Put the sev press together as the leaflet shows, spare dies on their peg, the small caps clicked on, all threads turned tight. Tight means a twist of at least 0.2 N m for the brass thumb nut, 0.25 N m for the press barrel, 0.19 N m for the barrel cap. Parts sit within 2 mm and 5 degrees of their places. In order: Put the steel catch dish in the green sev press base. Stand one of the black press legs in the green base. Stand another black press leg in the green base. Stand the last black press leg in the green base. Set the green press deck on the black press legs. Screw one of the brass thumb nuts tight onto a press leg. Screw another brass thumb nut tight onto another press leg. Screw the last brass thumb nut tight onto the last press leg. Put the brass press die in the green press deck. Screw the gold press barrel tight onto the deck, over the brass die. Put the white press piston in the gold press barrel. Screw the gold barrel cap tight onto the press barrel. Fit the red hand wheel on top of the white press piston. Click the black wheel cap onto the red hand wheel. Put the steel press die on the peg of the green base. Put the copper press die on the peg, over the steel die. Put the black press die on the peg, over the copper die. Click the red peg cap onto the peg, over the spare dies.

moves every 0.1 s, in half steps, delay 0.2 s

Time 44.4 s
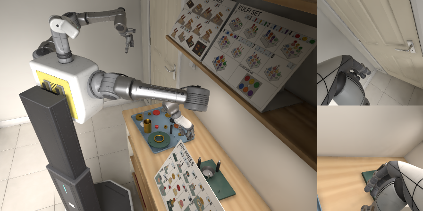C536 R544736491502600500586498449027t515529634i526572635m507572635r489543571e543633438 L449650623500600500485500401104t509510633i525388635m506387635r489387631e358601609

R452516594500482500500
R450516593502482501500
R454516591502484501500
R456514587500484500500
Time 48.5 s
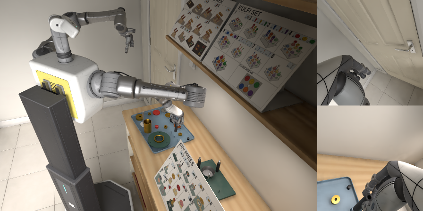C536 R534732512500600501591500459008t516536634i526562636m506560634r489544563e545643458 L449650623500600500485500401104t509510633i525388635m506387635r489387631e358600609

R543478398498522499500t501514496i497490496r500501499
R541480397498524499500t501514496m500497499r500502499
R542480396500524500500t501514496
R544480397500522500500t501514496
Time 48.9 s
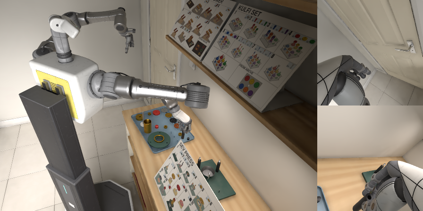C536 R543728491500600500583500445008t516536634i527561636m506560634r489546561e544631440 L449650623500600500485500401104t509510633i525388635m506387635r489387631e358600609

R544480397500522500500t501514496
R544480397498522499500t501514496
R542478396498522499500t501514496i497489496
R541478397500522500500t501514496
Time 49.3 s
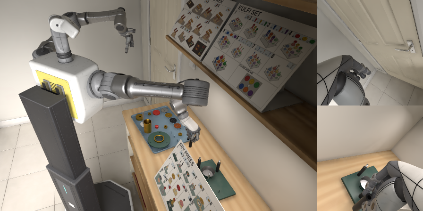C536 R553725469500600501573500432008t516536634i527561636m506560635r489547560e539618426 L449650623500600500485500401104t509510633i525388635m506387635r489387631e358601609

R544478397500522500500t501514496
R544480397500522500500t501514496
R543482398500522500500t501514496
R540486399500522500500t500514496
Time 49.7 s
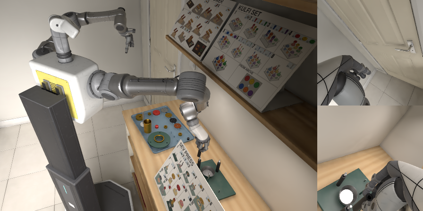C536 R562721448500600500561500421008t516536634i526561636m506560635r489547560e532606417 L449650623500600500485500401104t509510633i525388635m506387635r489387631e358601609

R535496414500520500500t500514496
R526512435498514499500t500514496m500497499
R515518463498508499500t500514496
R504510484t500514496
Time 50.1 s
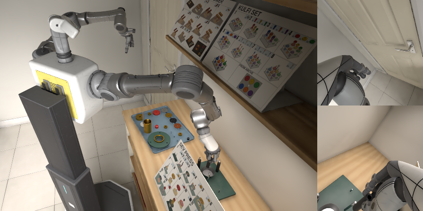C536 R571720429500600501549501413008t516536634i526561636m506560635r489547560e528599413 L449650623500600500485500401104t509510633i525388635m506387635r489387631e358601609

Rt500513496
Rt500513496i497488496
Rt500513496
Rt500514496
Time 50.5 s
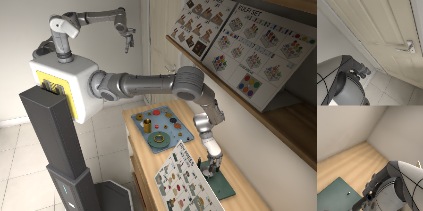C536 R572722426500600500547500412008t516536634i526561636m506560635r489547560e529600413 L449650623500600500485500401104t509510633i525388635m506387635r489387631e358601609

R496500498t500514496
R496504500498500495500t500514495
R496508500498500490500t500514495m500498499
R496514500t500514495
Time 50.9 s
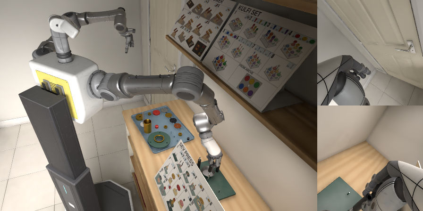C536 R572723426500600500547500412008t516536634i526561636m506560635r489547560e529600413 L449650623500600500485500401104t509510633i525388635m506387635r489387631e358601609

R496520498t500513496
R496532498t500513496i497488495
R496542498t500513496
R498560499t500513496
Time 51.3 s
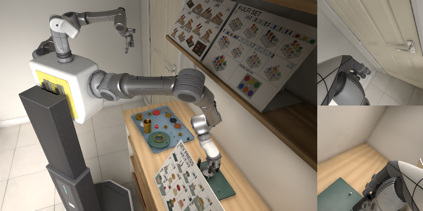C536 R572726426504600499547497412008t516536634i526561636m506560635r489547560e530603414 L449650623500600500485500401104t509510633i525388635m506387635r489387631e358601609

R497576501t500514496
R497578501t499514496
R496568498499500497500t499514496
R496548498t499514496e515546519
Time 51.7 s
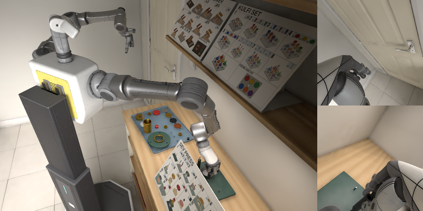C536 R572740426504600499547498412008t516536634i526561636m506560635r489547560e534613416 L449650623500600500485500401104t509510633i525388635m506387635r489387631e358601609

R496530498t499514496
R497512501t499514496
Rt499514496
Rt499514496
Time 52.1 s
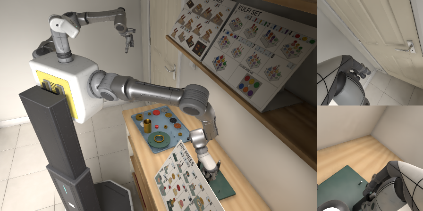C536 R572750426505600499547497412009t516535634i526561636m506560635r489547560e537622419 L449650623500600500485500401104t509510633i525388635m506387635r489387631e358600609

Rt499514496
Rt499511497i498491497m500499500
Rt500504499i499497499
Rt500499500i500501500m500501500
hold
Rt500499500m500501500
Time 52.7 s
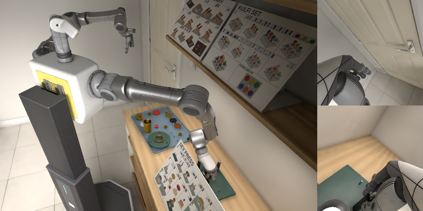C536 R572750426505600499547497412010t516535635i526562636m506560635r489547560e537623420 L449650623500600500485500401104t509510633i525388635m506387635r489387631e358600609

Rt500499500i500501500m500502500
Rt500497500i500503500m500504500
Rt499494499i500509499m500510500r500498503
R496498498t499496499m500508500r500497507
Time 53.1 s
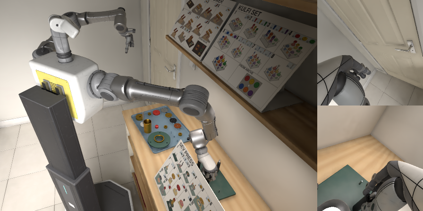C536 R572750426505600499547497412013t516533635i526563636m506562635r489547560e537623420 L449650623500600500485500401104t509510633i525388635m506387635r489387631e358600609

Rt500499500i500505500r500497507
Ri500501500r500499506
R498494499r500500504
R498488499t500501500r500500503
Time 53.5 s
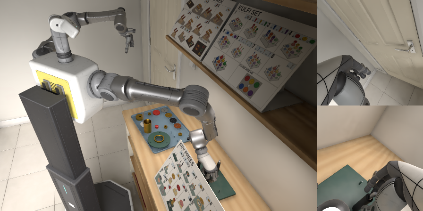C536 R572750426505600499547497412026t515529634i526572635m506571635r489544567e537623420 L449650623500600500485500401104t509510633i525388635m506387635r489387631e358601609

R497482501
R496478500
R496484500r500500501
hold
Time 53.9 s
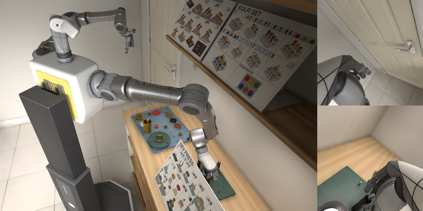C536 R572748426505600499547497412024t515530634i526571635m506571635r489544571e537621419 L449650623500600500485500401104t509510633i525388635m506387635r489387631e358600609

hold
hold
R497472501t499496500i500504500m500504500
R492442507500502500500t499493500i500507500m500508500
R481418524500506500500t498490500i500510501m500510501
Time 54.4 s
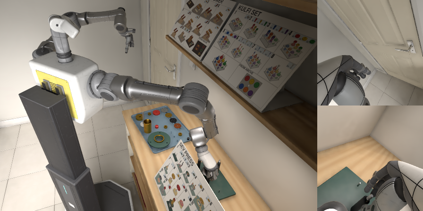C536 R572747426505600499547497412024t515530634i526571635m506571635r489544571e537620419 L449650623500600500485500401104t509510633i525388635m506387635r489387631e358601609

R466412543499510502500t498489499i500511500m500511500
R453426566501516503500t498489500i500511500m500511500
R441450584501522503500t498489500i500511500m500511500
R436478595501524503500t498489500i500511500m500511500
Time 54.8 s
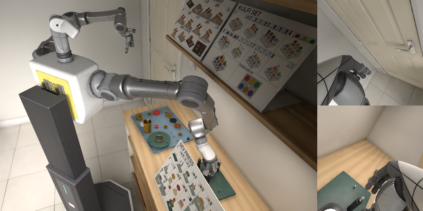C536 R569733431505600499544497410045t514520634i526581636m506581635r489544571e533610416 L449650623500600500485500401104t509510633i525388635m506387635r489387631e358600609

R435496597501524503500t499492500i500508500
R434512598501524503500
R432520597501524503500
R432526597501524503500e532574567
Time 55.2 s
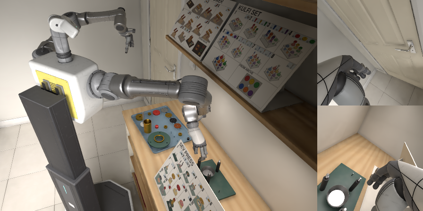C536 R557726449504600499529498404071t511507634i526595636m506595635r489544571e536612420 L449650623500600500485500401104t509510633i525388635m506387635r489387631e358601609

R431528595501524503500
R433532596502522501500
R434534594502522501500
R434534594502522501500
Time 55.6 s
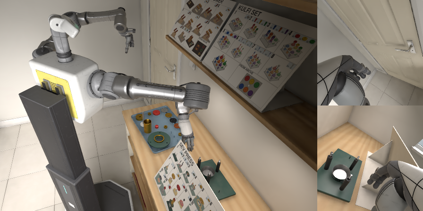C536 R544731469502600499512498401074t511505634i526596636m506596635r489544571e542627432 L449650623500600500485500401104t509510633i525388635m506387635r489387631e358600609

R435534592502524501500
R435532592502524501500
R435532592502522501500
R435532592502522501500
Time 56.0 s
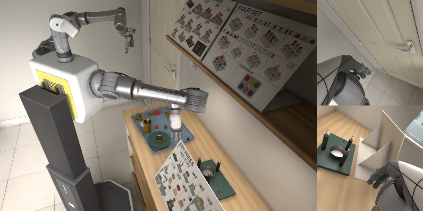C536 R531738488502600499496499400074t511505634i526596636m506596635r489544571e544643448 L449650623500600500485500401104t509510633i525388635m506387635r489387631e358600609

R435534592502522501500
R437536589502522501500
R440540583504520502500
R454542561504516500500
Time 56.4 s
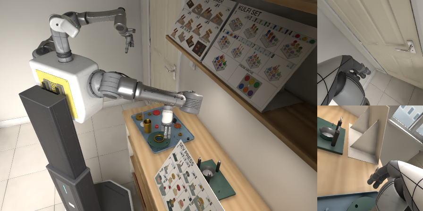C536 R518745508501600499479499402074t511505634i526596636m506596635r489544571e541657464 L449650623500600500485500401104t509510633i525388635m506387635r489387631e358600609

R470542539503510499500
R485526515
R494508503
hold
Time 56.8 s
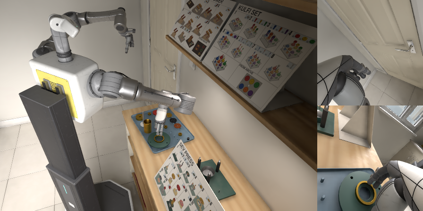C536 R509754521500600499468499405074t511505634i526596636m506596635r489544571e536668476 L449650623500600500485500401104t509510633i525388635m506387635r489387631e358600609

R498498499
R498500499
R498514499
R498530499
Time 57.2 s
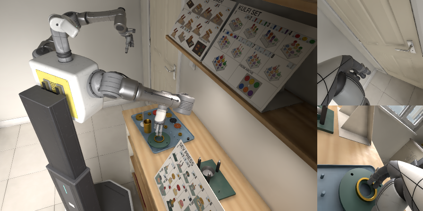C536 R508756522500600500468500405074t511505634i526596636m506596635r489544571e535669477 L449650623500600500485500401104t509510633i525388635m506387635r489387631e358600609

R498538499
R498538499
R498530499
R496520498
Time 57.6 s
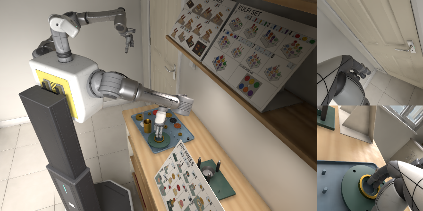C536 R508761522500600500468500405074t511505634i526596636m506596635r489544571e534671478 L449650623500600500485500401104t509510633i525388635m506387635r489387631e358600609

R498510499
hold
hold
hold
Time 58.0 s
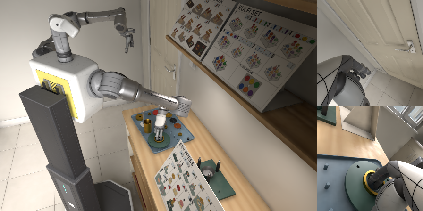C536 R508766522500600500468500405074t511505634i526596636m506596635r489544571e532674479 L449650623500600500485500401104t509510633i525388635m506387635r489387631e358600609

Rt500503500i500497500m500497500
Rt501504500i500496500m500495500
Ri500496500
Rt501504500i500496500m500495500
Rt501504500i500496500m500495500
Ri500495500m500495500
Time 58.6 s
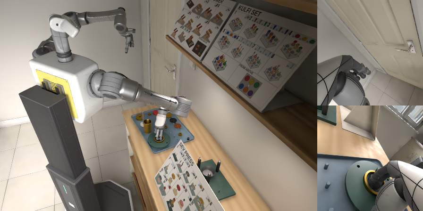C536 R508766522500600500468500405067t512509634i526593636m506592635r489544571e532674479 L449650623500600500485500401104t509510633i525388635m506387635r489387631e358600609

Rt501504500i500495500m500495500
Rt501504500i500501500m501500500
Rt500499500i500500499
R498498499t500511499i499494499m500495499r500500499
Rt501523497i499487499m499488498r500500497
Rt502532493i499484498m499484496
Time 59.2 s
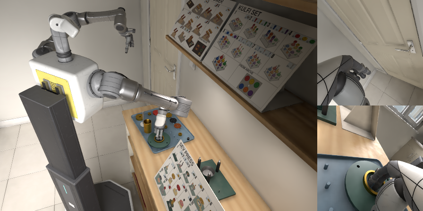C536 R508766522500600500468500405059t512513634i526589635m507588635r489544571e532674479 L449650623500600500485500401104t509510633i525388635m506387635r489387631e358600609

Rt502531493r500500497
R498496499t502533493i499483498m499483496r500500497
R498494499t502532493r500500497
R496492498t502532493r500500497
R496490498t502533493r500501497
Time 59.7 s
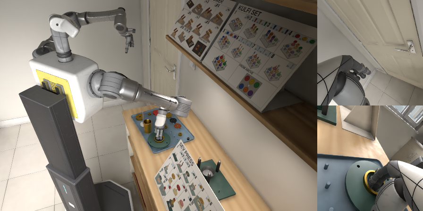C536 R508766522500600500468500405054t513516634i525586635m507586635r489544567e532674479 L449650623500600500485500401104t509510633i525388635m506387635r489387631e358600609

R498486499t502533492r500501497
R498470499t502533492r500501497
R498448499t502533492
R504426493t502532492r500501498
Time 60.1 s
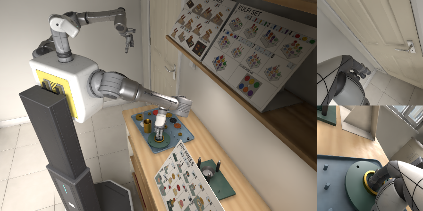C536 R508765522500600500468500405054t513515634i525585636m507585636r489545563e533673478 L449650623500600500485500401104t509510633i525388635m506387635r489387631e358600609

R517404482t502532493
R532398465t501532493r500501499
R547402455t501532493
R557412444t501532493
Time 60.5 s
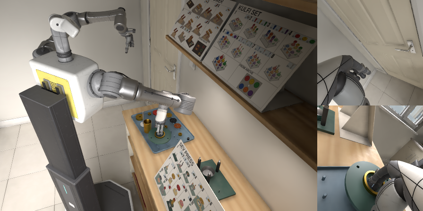C536 R510752521501600501468501405053t513516634i525586636m507585636r489546561e537665474 L449650623500600500485500401104t509510633i525388635m506387635r489387631e358600609

R564420439t501532493
R566426436t501532493
R569428435497502501500t501532493
R566430436t501532493
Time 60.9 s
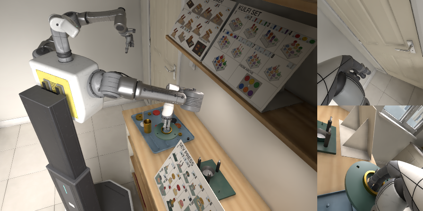C536 R521734510500600501468501405054t513516634i525586636m507585636r489546560e543651461 L449650623500600500485500401104t509510633i525388635m506387635r489387631e358600609

R566432436t501532493
R558438443t501532493i500484497
R547448455t501532493
R529466470t500532493
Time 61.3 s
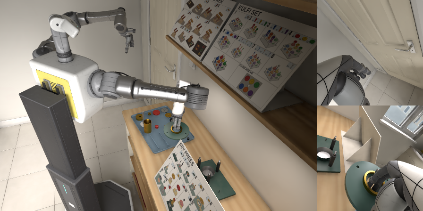C536 R536720497500600501467501406054t513516634i525586636m507585636r489546560e545636446 L449650623500600500485500401104t509510633i525388635m506387635r489387631e358600609

R512482486t500532492
Rt500532492
Rt500532492
Rt500532493
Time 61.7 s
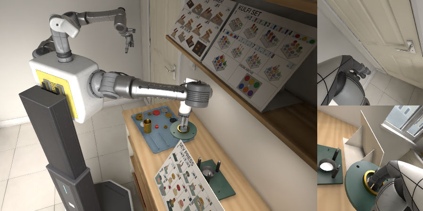C536 R543713490500600501467501406054t513516634i525586635m507585636r489546560e544629440 L449650623500600500485500401104t509510633i525388635m506387635r489387631e358600609

Rt500532493
Rt500532493
R495496497t500532493
R495496497t500532493
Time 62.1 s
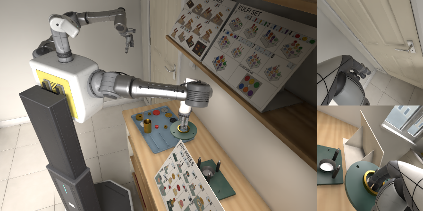C536 R543713490500600501467500406054t513515634i525586635m507585636r489546560e544629440 L449650623500600500485500401104t509510633i525388635m506387635r489387631e358600609

R496496498497500501500t500532493
Rt500532493
Rt500532493
Rt500532493
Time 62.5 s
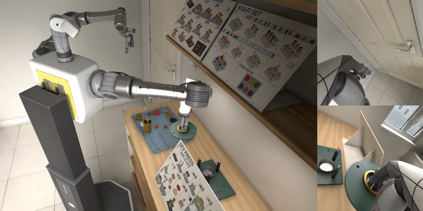C536 R543714490500600500467500406054t513515634i525586635m507585636r489546560e544629440 L449650623500600500485500401104t509510633i525388635m506387635r489387631e358600609

Rt500532493e498514499
Rt500532493e497530494
Rt500532493e495546488
Rt500532493e494562486
Rt499532493e492574485
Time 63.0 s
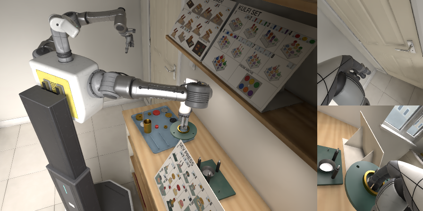C536 R543714490500600500467500405054t513515634i525585635m507585636r489546560e544630439 L449650623500600500485500401104t509510633i525388635m506387635r489387631e358600609

Rt499532493e490572488
Rt499532493e492554494
Rt499532493
Rt499532493
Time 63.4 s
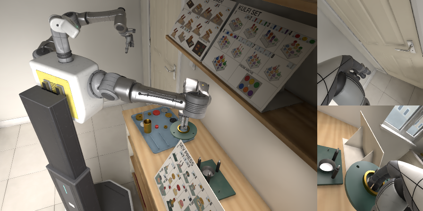C536 R543713490500600500467500405054t513515634i525585635m507585636r489546560e542641436 L449650623500600500485500401104t509510633i525388635m506387635r489387631e358600609

R496494500t499532493 L496498500
Rt499532493
Rt499532493
R497494496498498499500t499532493
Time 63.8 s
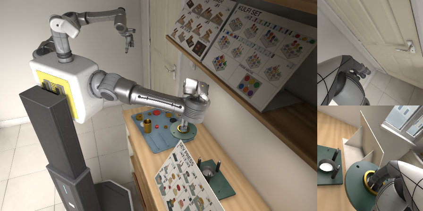C536 R543714490500600500467500406054t513515634i525585635m507585636r489546560e542645435 L449650623500600500485500401104t509510633i525388635m506387635r489387631e358600609

R507486483498488499500t499532493
R518476466500476500500t499532493e501454485
R535486439500460500500t499532493e499422472
R548504419499446502500t499532493e494416460
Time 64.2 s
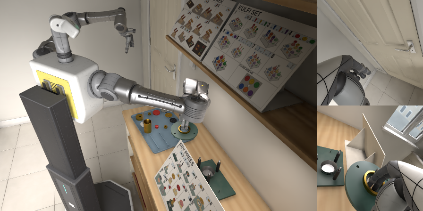C536 R545713488500600500473500404054t513515634i525585635m507585636r489546560e542644434 L449650623500600500485500401104t509510633i525388635m506387635r489387631e358600609

R555520405497438501500t499532493
R558526404498436499500t499532493
R556534408498438499500t499532493
R552542415498442499500t499532493
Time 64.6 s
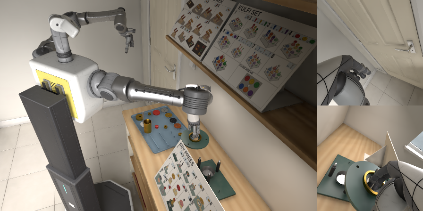C536 R555715472499600500511500401054t513515634i525585635m507585636r489546560e540627426 L449650623500600500485500401104t509510633i525388635m506387635r489387631e358600609

R544560426498450499500t499532493
R534574441499458497500t499532493
R521572461499474497500t498532493
R510558481499488497500t498532493
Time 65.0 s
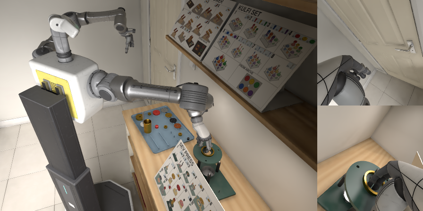C536 R566727455499600499548500412054t513515634i525585635m507585636r489546560e536618418 L449650623500600500485500401104t509510633i525388635m506387635r489387631e358600609

R501534494499496497500t498532493
Rt498532493
Rt498532493
Rt498532493
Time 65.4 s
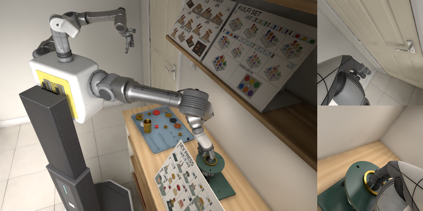C536 R568738452499600499556500417054t513515634i525585635m507585636r489546560e536624417 L450650623500600500485500401104t509510633i525388635m506387635r489387631e358600609

Rt498532493
Rt498532493
R500496500t498532493
Rt498532493
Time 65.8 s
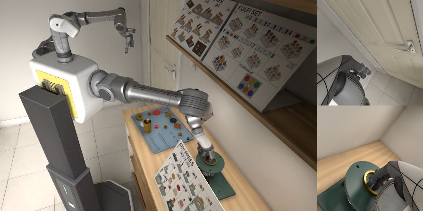C536 R568738452500600499556500417054t513515634i525585635m507585636r489546560e536624417 L449650623500600500485500401104t509510633i525388635m506387635r489387631e358600609

Rt498532493
R497494501t498532493
Rt498532493
Rt498532493
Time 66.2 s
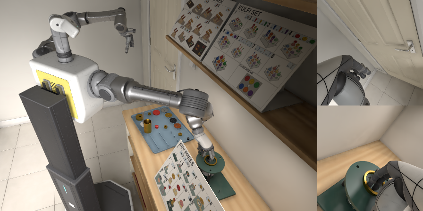C536 R569738452500600500556500417054t513515634i525585635m507585636r489546560e536625417 L449650623500600500485500401104t509510633i525388635m506387635r489387631e358600609

R496496498t498532493m499483495
R496500498496500495500t498532493
R496506498t498532493
R496508500496500498500t498532493
R496510498t498532493
